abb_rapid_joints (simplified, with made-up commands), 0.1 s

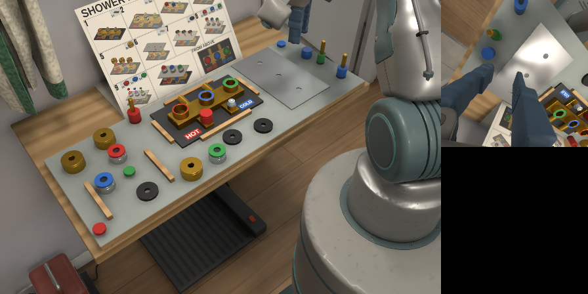R joints 27 42 92 1 46 -54, 565 -270 125, 0 1 -100, -44 90 1, 39. Torso joints 185. Camera -152 469 773, 57 -38 -73, -58 -81 -4
MoveAbsJ [27.1,41.9,92.1,0.9,46.2,-53.7], v10, fine, tool0;
g_MoveTo 39.4;
Set_torso [184.7];

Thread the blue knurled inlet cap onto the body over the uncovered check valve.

MoveAbsJ [30.8,45.2,85.4,-0.2,49.7,-71.0], v400, fine, tool0;
g_MoveTo 40.0;
